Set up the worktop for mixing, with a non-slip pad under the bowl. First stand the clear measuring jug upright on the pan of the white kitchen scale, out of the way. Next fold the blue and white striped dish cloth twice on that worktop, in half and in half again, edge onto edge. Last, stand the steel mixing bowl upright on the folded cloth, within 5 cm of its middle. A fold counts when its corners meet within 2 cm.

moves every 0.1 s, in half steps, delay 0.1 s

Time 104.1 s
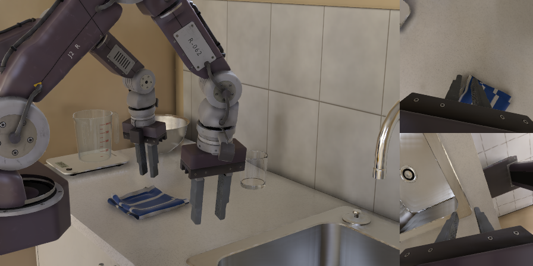C515 R501610506493599516409500458040e467496476 L463629625505599515584504445024e421526578

L485476561534530516503
L486476562534530516500
L485478564534530519503
L485480564534530519500
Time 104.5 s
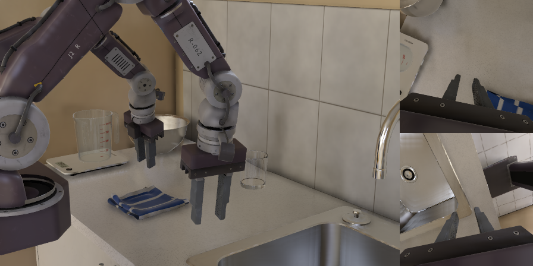C515 R501610506493599516409500458040e467496476 L460624638500593537569527433030e421525577

L486480562535530517503
L488480561535528517500
L488482561535528517503
L488484561534530516500
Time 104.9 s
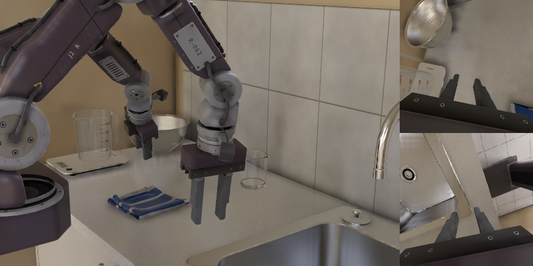C515 R501610506493599516409500458040e467496476 L457621651499581559548552430036e421526577

L489486559534530516503
L489486559534530516500
L490488560535530517503
L489490559534530519500
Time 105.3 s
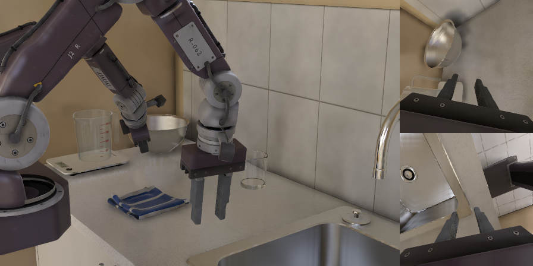C515 R501610506493599516409500458040e467496476 L455618664504565576526573437042e420529580

L490490557534530516503
L491490556534530516500
L493492554534530516500
L493494544526524512500
